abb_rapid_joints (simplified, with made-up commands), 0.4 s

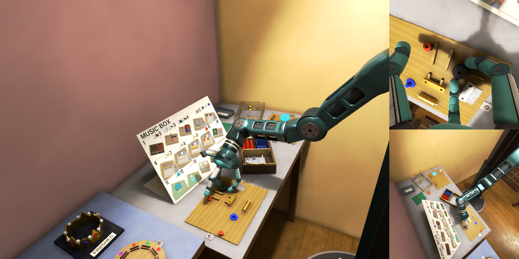R joints 50 30 51 59 -77 87, 492 -277 22, 27 16 -95, -82 -48 -31, 83, tips 0 -87 151, 27 15 152, -27 16 153. Torso joints 763. Base. Camera 727 496 734, -17 -86 -48, -96 25 -10
MoveAbsJ [50.0,29.9,51.5,59.1,-77.4,87.5], v10, fine, tool0;
g_MoveTo 82.9;
Set_thumb [0.0,-87.1,151.1];
Set_index [26.8,15.5,152.1];
Set_middle [-27.1,15.6,152.6];
Set_torso [762.7];
Set_base [0.0,0.0,0.0];

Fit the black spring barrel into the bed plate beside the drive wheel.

MoveAbsJ [50.0,30.0,51.0,59.2,-77.1,87.1], v10, fine, tool0;
g_MoveTo 79.4;
Set_thumb [0.0,-87.2,151.0];
Set_index [24.8,14.5,153.2];
Set_middle [-24.0,14.6,153.5];
Set_base [-0.2,0.0,0.0];
